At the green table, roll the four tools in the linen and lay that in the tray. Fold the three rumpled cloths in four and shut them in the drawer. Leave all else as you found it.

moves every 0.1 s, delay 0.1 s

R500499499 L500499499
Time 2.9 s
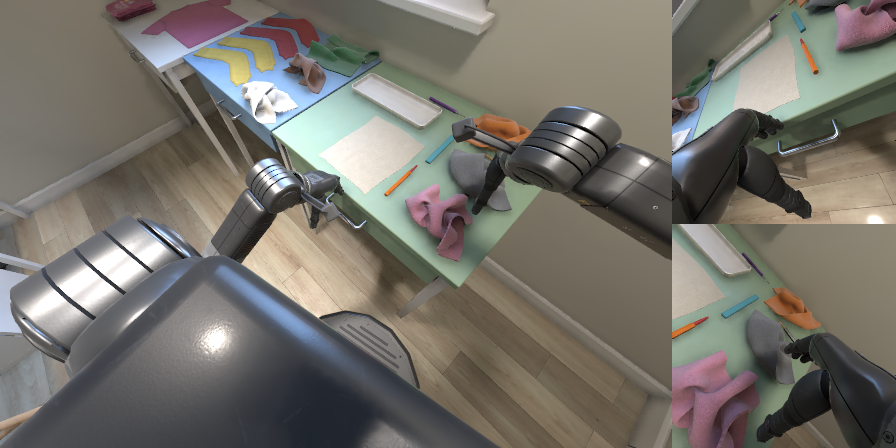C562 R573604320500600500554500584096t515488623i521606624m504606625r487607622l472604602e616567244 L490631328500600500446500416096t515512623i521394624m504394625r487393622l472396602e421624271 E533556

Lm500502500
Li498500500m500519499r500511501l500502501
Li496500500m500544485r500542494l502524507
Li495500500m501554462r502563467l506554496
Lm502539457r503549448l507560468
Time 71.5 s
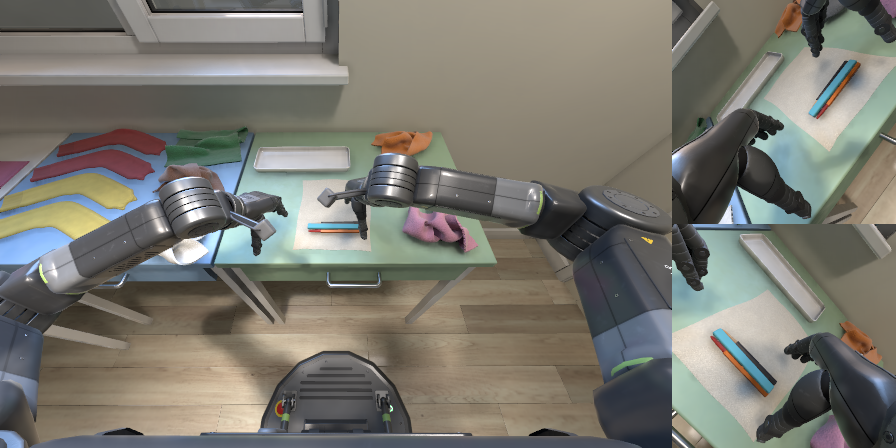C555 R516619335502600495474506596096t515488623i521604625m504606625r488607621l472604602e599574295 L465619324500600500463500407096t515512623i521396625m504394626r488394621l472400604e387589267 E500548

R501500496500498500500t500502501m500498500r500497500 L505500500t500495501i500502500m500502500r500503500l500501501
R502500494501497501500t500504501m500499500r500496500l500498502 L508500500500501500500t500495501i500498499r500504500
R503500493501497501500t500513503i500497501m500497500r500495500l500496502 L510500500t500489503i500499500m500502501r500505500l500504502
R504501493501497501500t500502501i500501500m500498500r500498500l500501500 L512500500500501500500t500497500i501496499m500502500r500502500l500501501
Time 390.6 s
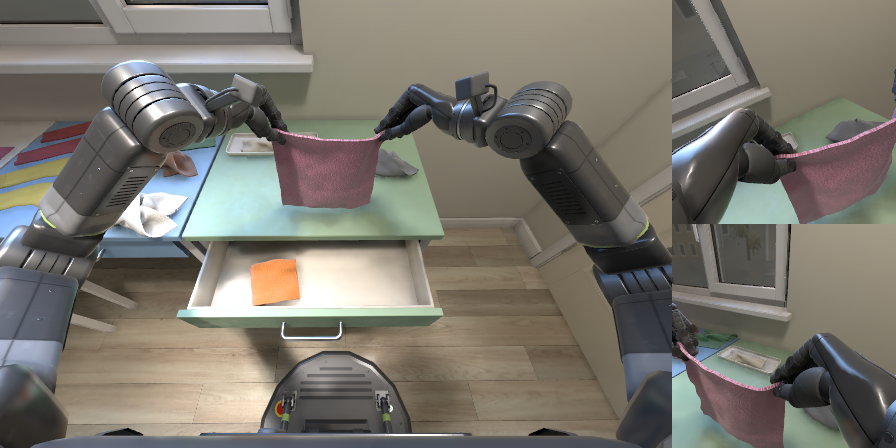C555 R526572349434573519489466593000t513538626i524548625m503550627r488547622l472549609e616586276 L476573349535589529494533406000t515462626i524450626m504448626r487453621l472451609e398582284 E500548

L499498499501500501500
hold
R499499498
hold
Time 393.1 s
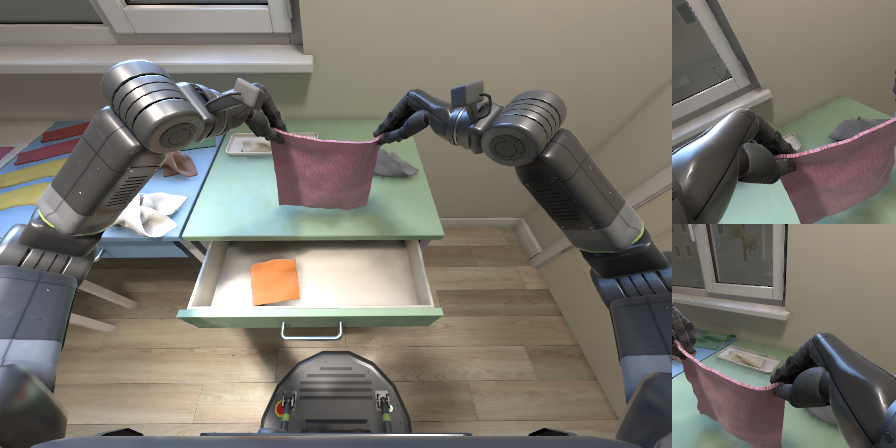C555 R526573349434572520491466594000t513538626i524548625m503550627r488547622l472549609e616586276 L476572349534589530493534406000t515462626i524450626m504448626r487453621l472451609e397582283 E500548

R495497490501502500500 L490503492
R493497488500502501500 L487504491500500501500
R491498487500502501500 L486506490
R492501488500502500500 L486507491
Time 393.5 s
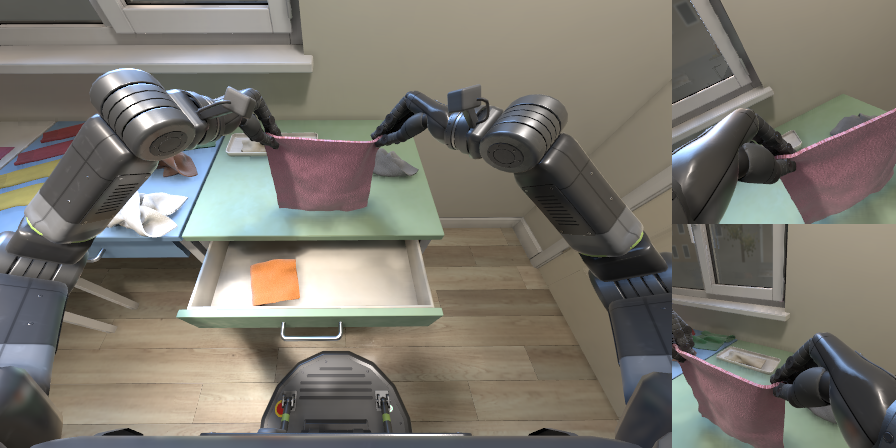C555 R524572346434572521493466594000t513538626i524548625m503550627r488547622l472549609e615588276 L472574346533589530493534406000t515462626i524450626m504448626r487453621l472451609e393582279 E500548

R494506495 L490512496
R497511502499501500500 L494514502
R499513508498501500500 L497515508498500500500
R501513512497502500500 L499513511496500500500
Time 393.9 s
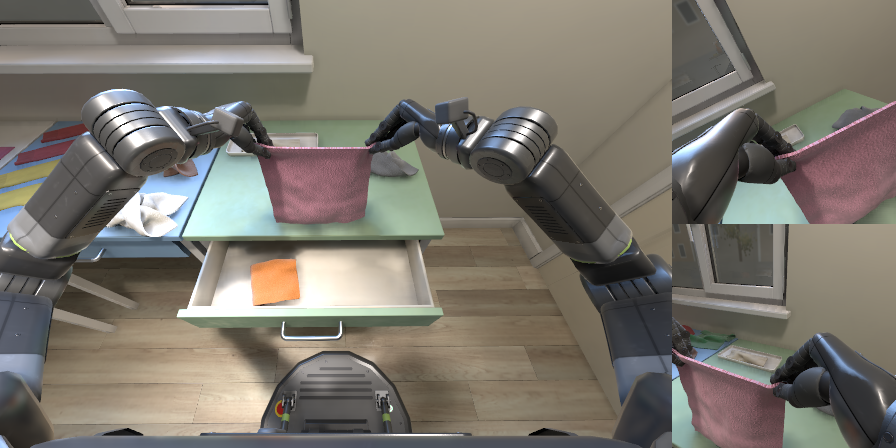C555 R522575345434572522495466594000t513538626i524548625m503550627r488547622l472549609e614590276 L469579345533590530492534406000t515461626i524450626m504448626r487453621l472451609e390584275 E500548

R500512514495502500500 L500512512495500501500
R500511515494502500500 L500510513495499501500
R500509515494502500500 L500510514495499500500
R501509515495502500500 L500510515495499500500
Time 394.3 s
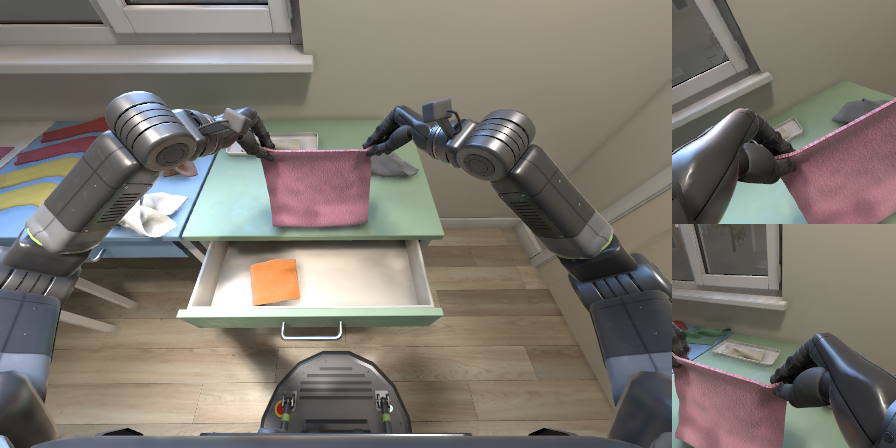C555 R522581350435573519497473596000t513538626i524548625m503550627r488547622l472549609e611591279 L468585351532592524493527404000t515461626i524450626m504448626r487453621l472451609e393585277 E500548

R501510516496502500500 L500510515495499501500
R501510516496501500500 L500509515496499501500
R500510515497501500500 L500510514497500500500
R500510515497501500500 L500510515497500500500
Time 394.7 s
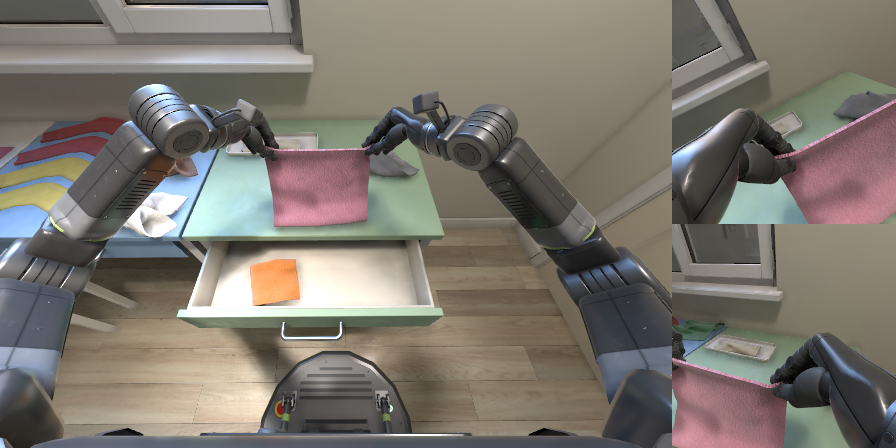C555 R522585357435575515499479598000t513538626i524548625m503550627r488547622l472549609e608591281 L468589357531593518494521402000t515461626i524450626m504448626r487453621l472451609e396586280 E500548

R500510514 L500510515
R500510515498500500500 L500510515498499500500
R501510515498500500500e495498505 L500511514498499500500e506499505
R501510515498500500500 L500510515
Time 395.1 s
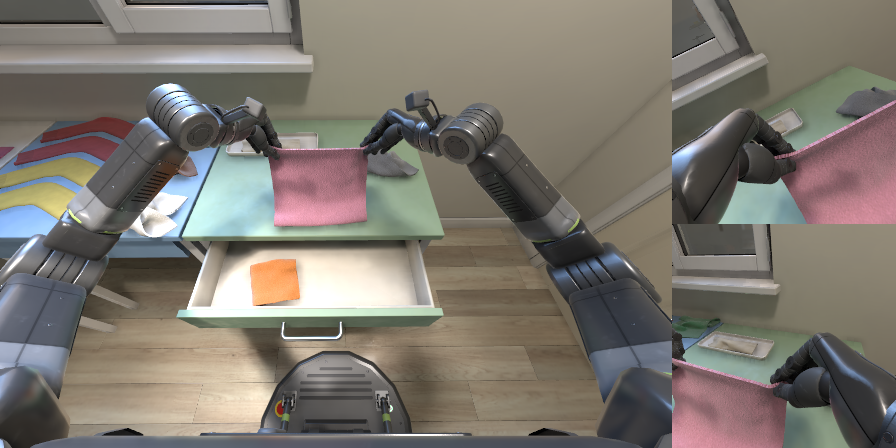C555 R522590363435575513500483598000t513538626i524548625m503550627r488547622l472549609e605591283 L468594363532594514494517402000t515461626i524450626m504448626r487453621l472451609e400586283 E500548

R500510514 L499509515499499500500
R500511514499500500500 L500511515
R501510515499500500500 L500510515499500500500
R501510515499500500500 L500510515499500501500
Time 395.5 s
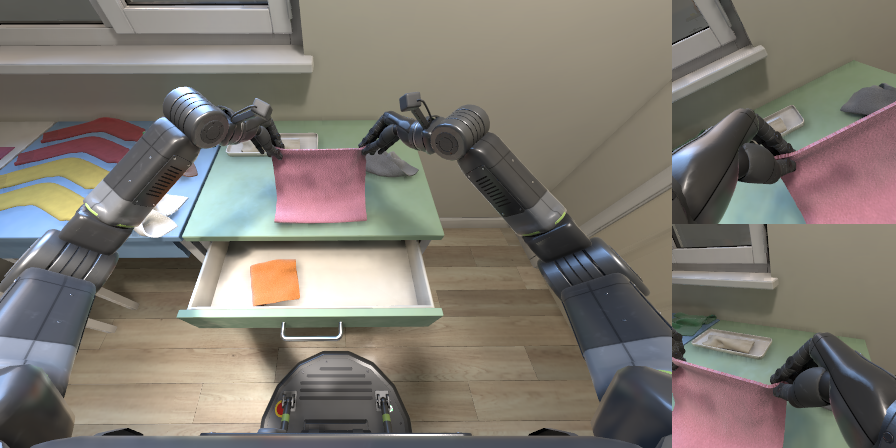C555 R522595370435576511500485599000t513538626i524548625m503550627r488547622l472549609e602592285 L468599369532594513495515401000t515461626i524450626m504448626r487453621l472451609e403587285 E500548

R500510515 L500509515
R500511515 L500510515500499500500
R500510515 L499510515
R500510514 L500510514
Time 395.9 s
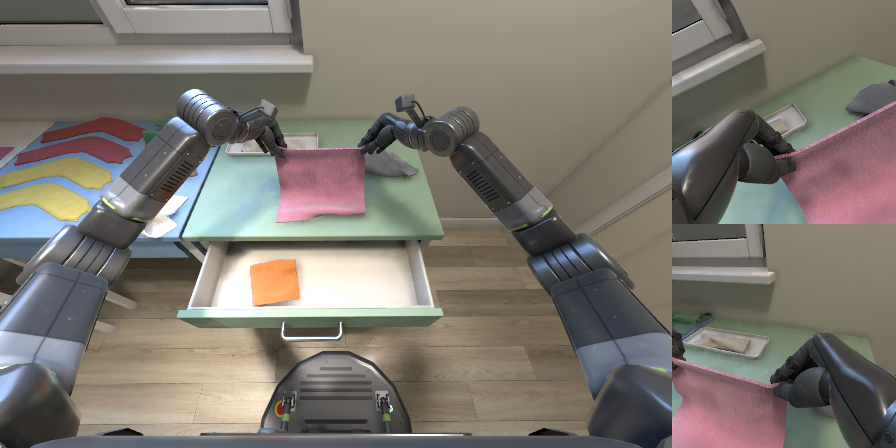C555 R521600376435576511499486599000t513538626i524548625m503550627r488547622l472549609e598592287 L468603376531594512495514401000t515461626i524450626m504448626r487453621l472451609e406588287 E500548

R500508513 L500509512
R500507511 L500507510
R501505508 L500505508
R501503505 L500503506
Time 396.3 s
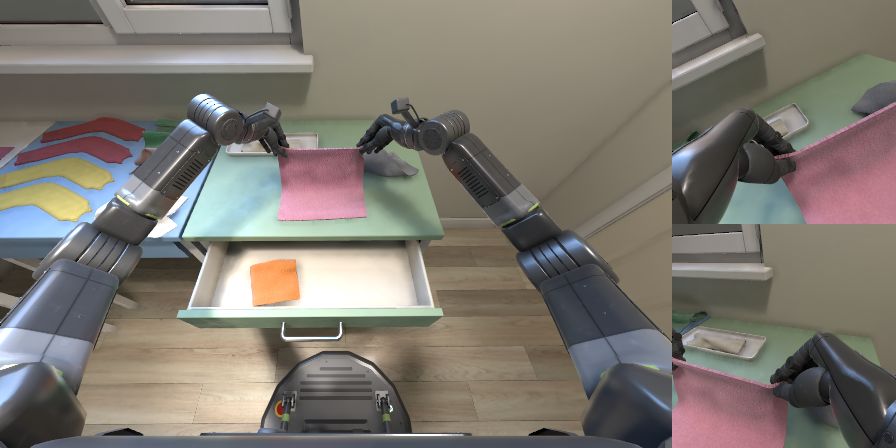C555 R521603382435576511499486599000t513538626i524548625m503550627r488547622l472549609e595592289 L468607381531594512495514401000t515461626i524450626m504448626r487453621l472451609e409588288 E500548

hold
hold
R500499499
hold
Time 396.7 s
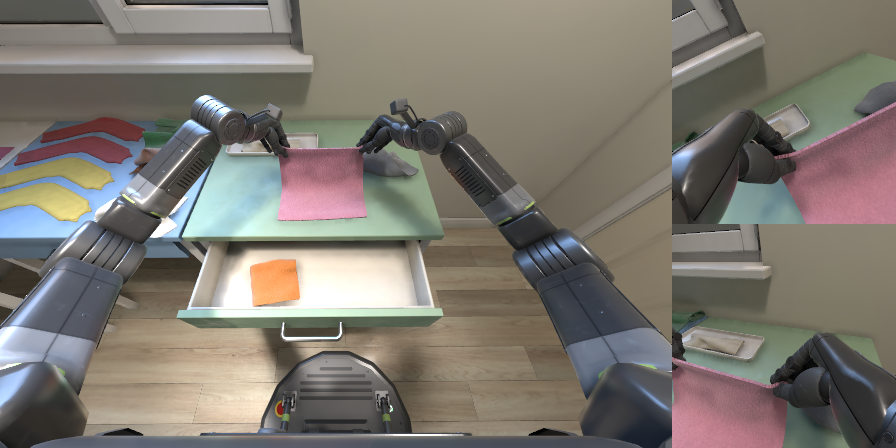C555 R522604383435576511500485599000t513538626i524548625m503550627r488547622l472549609e595592289 L468608382531594512495514401000t515461626i524450626m504448626r487453621l472451609e410588289 E500548

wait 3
R500498498 L500499498
R500498496502499498500 L500499496502501501500
R500498494503498497500 L500498494504501501500
R500499492504497497500 L500498492505501501500
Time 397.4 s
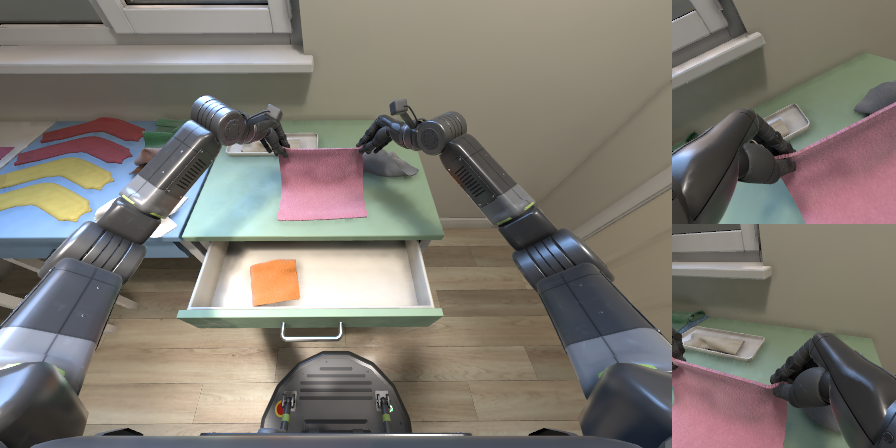C555 R522604382437577512499484599000t513538626i524548625m503550627r488547622l472549609e596592289 L468608382531594513495516401000t515461626i524450626m504448626r487453621l472451609e409589288 E500548

R500498492505497497500 L500499491505501501500
R500499491506497497500 L500499491505501501500
R500498491506497497500 L500499491506502501500
R500499491505497496500 L500499492506502501500
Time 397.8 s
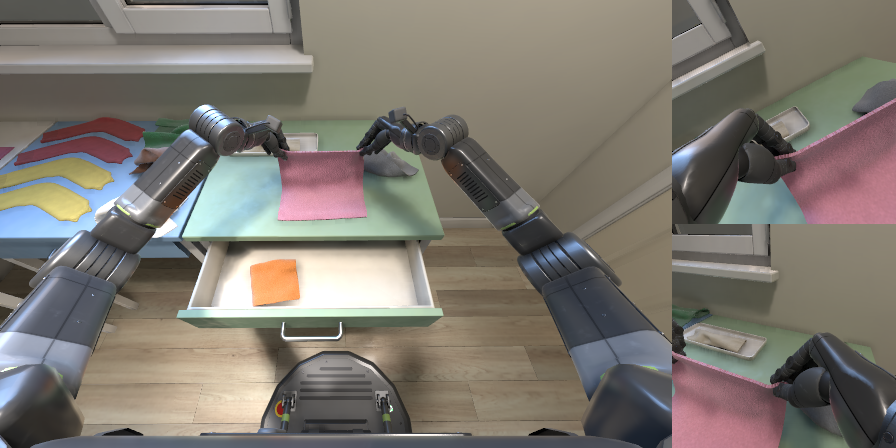C555 R522604379439578515494477597000t513538626i524548625m503550627r488547622l472549609e598594286 L468608379530593520493523403000t515461626i524450626m504448626r487453621l472451609e406591284 E500548

R499498491506496496500 L500499491506501501500
R499499491506497497500 L500499491506501501500
R500499491506497497500 L500499491505501501500
R500499491506497497500 L500499491505501501500
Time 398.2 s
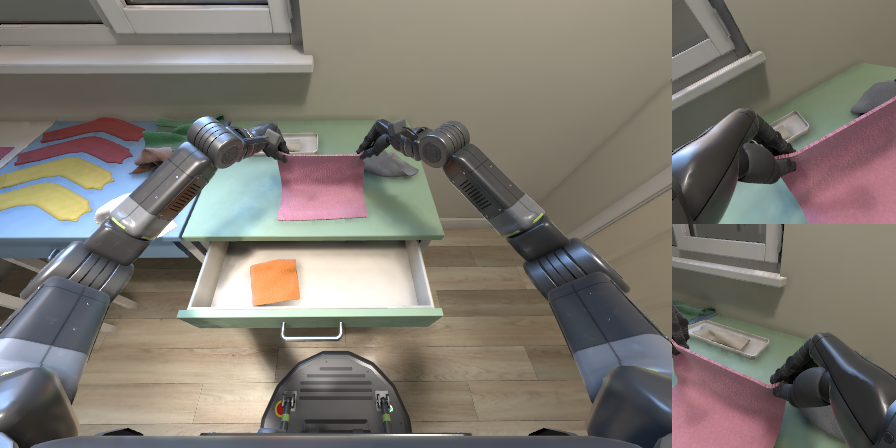C555 R521604376443580518488470595000t513538626i524548625m503550627r488547622l472549609e600595284 L468608376529592527491531405000t515461626i524450626m504448626r487453621l472451609e403593281 E500548

R500500491506497497500 L500499491506501501500
R500500491506497497500 L500501490506501501500
R500500490506497497500 L500501491506501501500
R500501490506497497500 L500502491505502501500
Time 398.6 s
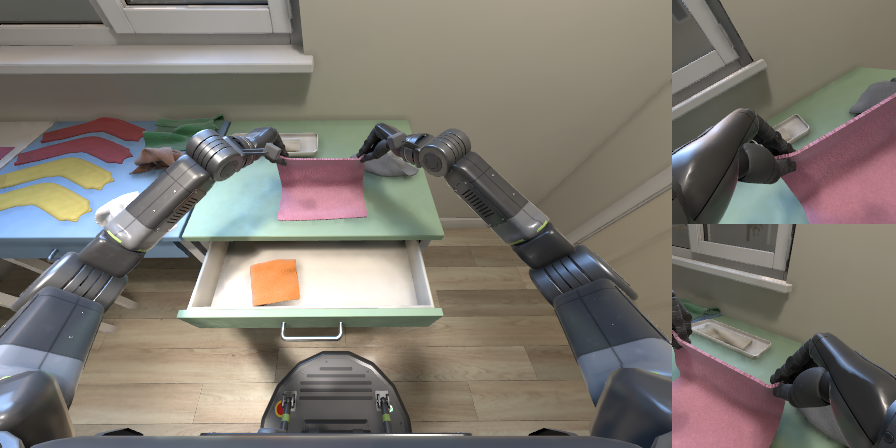C555 R521605373445581523483463591000t513538626i524548625m503550627r488547622l472549609e603596282 L468608373528590534489538408000t515461626i524450626m504448626r487453621l472451609e401596277 E500548

R500502490505497498500 L500501491505502501500
R501503490505497498500 L500502490505501501500
R500503490506497498500 L499502491505501501500
R500503490506497497500e507501493 L500503491505501501500e494503491
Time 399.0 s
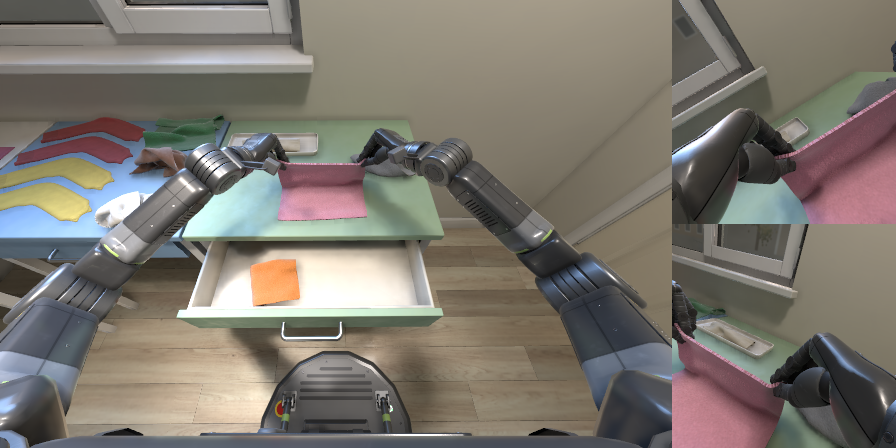C555 R522606370447581527478456587000t513538626i524548625m503550627r488547622l472549609e605597279 L468609370527588540487544411000t515461626i524450626m504448626r487453621l472451609e399598273 E500548

R500502490506498498500e507501493 L500503491505501501500
R501503490505498498500 L500503490505501501500
R500504489506497498500 L499503491505501501500
R500503490506497498500 L500502491506501501500
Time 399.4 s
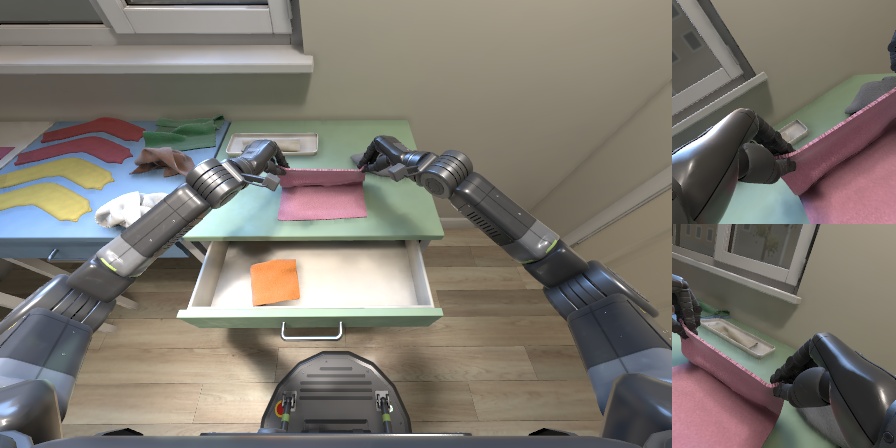C555 R521608366449580532474450583000t513538626i524548625m503550627r488547622l472549609e608598276 L468611366526585545485550415000t515461626i524450626m504448626r487453621l472451609e397600269 E500548

R500503490506498498500 L500503491505501501500
R501502490506498498500 L500502490505501500500
R500504489506498499500 L499503490505501500500
R500504490506497499500 L499504490505501501500
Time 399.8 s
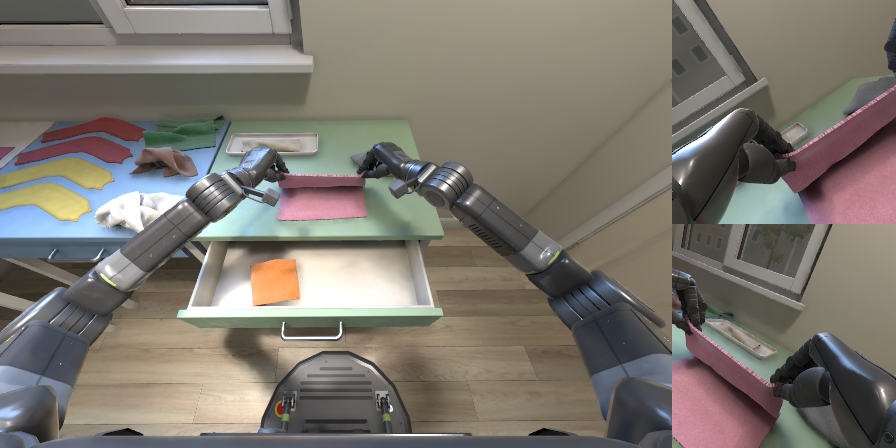C555 R521609363450578537470444577000t513538626i524548625m503550627r488547622l472549609e609600272 L468612363527582551483556419000t515461625i524450626m504448626r487453621l472451609e396603264 E500548

R500505490505497499500 L499504491505501501500
R501505491506498498500 L500505492505501501500
R501507490506498498500 L500506491505501501500
R501507491506498499500 L500506491505501500500
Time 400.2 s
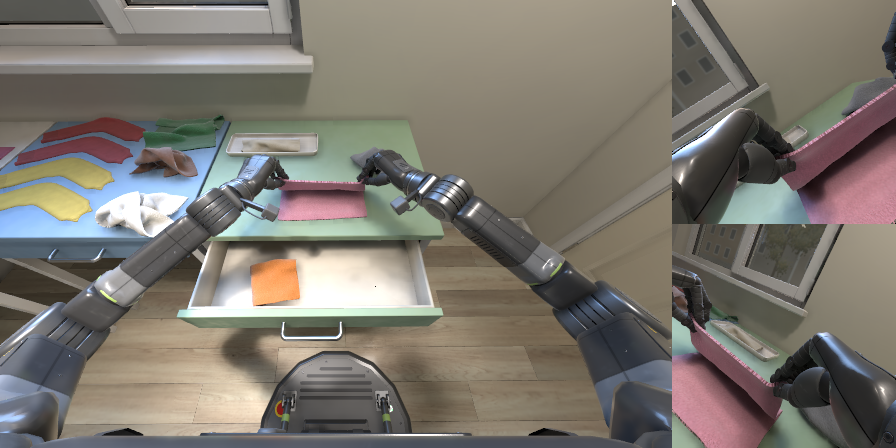C555 R521612359450576542466439571000t513538626i524548625m503550627r488547622l472549609e610603268 L468614360526579556481561423000t515461625i524450626m504448626r487453621l472451609e395606259 E500548

R501507491505498499500 L499506491505501500500
R500508491505498499500 L499507492505501500500
R500507491506499499500 L499506492505501501500
R500508491506499499500 L499507492505500501500
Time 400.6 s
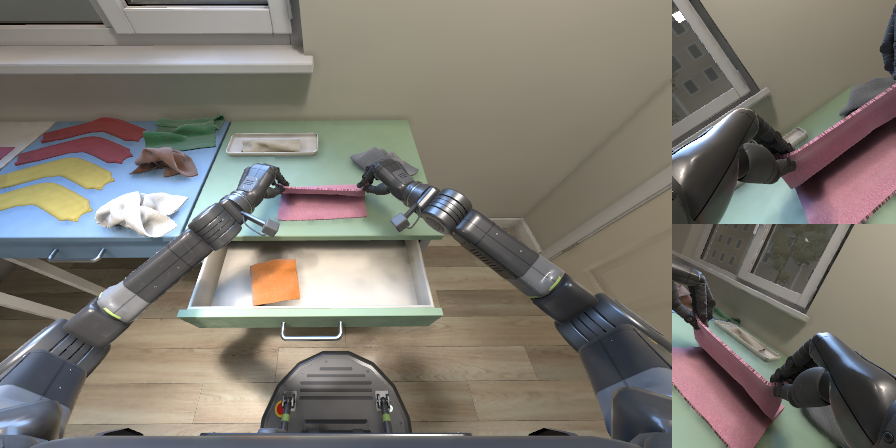C555 R521615356450574546463434566000t513538626i524548625m503550627r488547622l472549609e611606264 L468617357527575561480566428000t515461625i524450626m504448626r487453621l472451609e396610254 E500548

R501508492505498499500 L500507492505500500500
R501508492505498499500 L500507492505501500500
R501509492506499499500 L499508492504501500500
R500510491506499500500 L499508491504500500500
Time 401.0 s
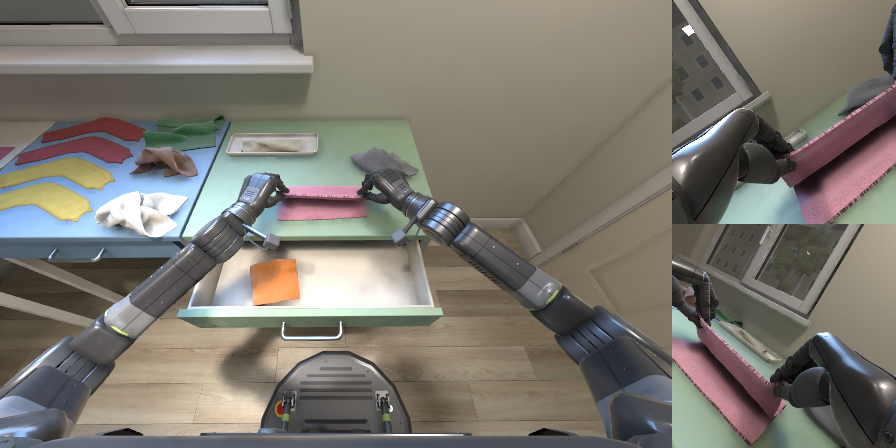C555 R521619353450571550461430560000t513538626i524548625m503550627r488547622l472549609e611609260 L468620355527571566479571432000t515461625i524450626m504448626r487453621l472451609e398614248 E500548

R501510492506499500500 L499509491505500500500
R501511492505499500500 L500509491505500501500
R501512492505499500500 L499510492505500501500
R501513492505499500500 L499511492505500500500
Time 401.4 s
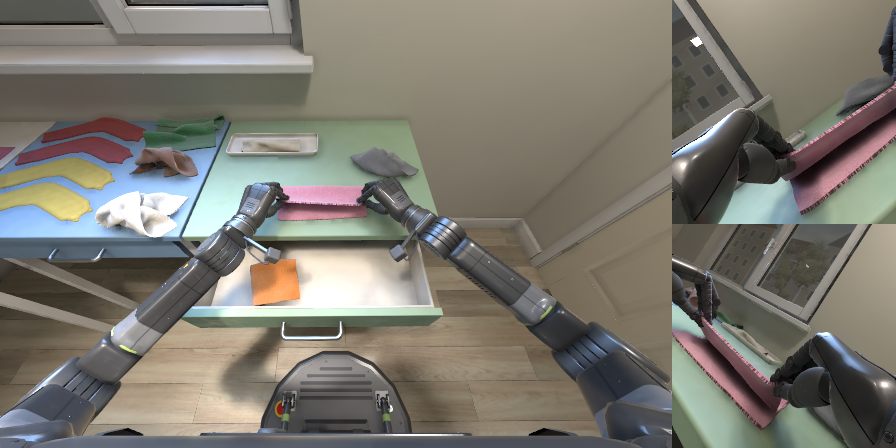C555 R521623350449566555461425554000t513538626i524548625m503550627r488547622l472549609e609613254 L468624351527567570479575437000t515461625i524450626m504448626r487453621l472451609e402620241 E500548

R501512493505500500500 L499510492504500500500
R501510494504500500500 L499509493503500500500
R501507496503500500500 L499506495503500500500
R501505497 L499505497
